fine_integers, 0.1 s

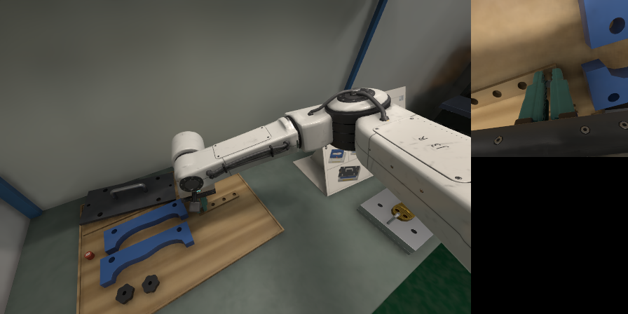R 842 47 36, 0 0 -100, 25 97 0, 10. Base. Head -35 42. Camera 511 147 540, 61 -42 -67, -57 -82 0
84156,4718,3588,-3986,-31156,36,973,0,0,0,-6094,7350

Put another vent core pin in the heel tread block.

84176,4718,4446,-3987,-31168,36,0,4,1,-1,-6071,7353
